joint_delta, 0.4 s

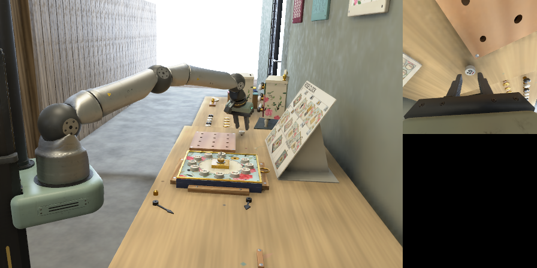R joints -21 71 -35 36 47 59 148, 831 187 44, 36 20 -91, -48 88 0, 36. Torso joints 475. Base. Camera -126 -1064 453, 49 83 -28, 86 -51 3

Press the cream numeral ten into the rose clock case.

R499503501502500496499500 B500500500
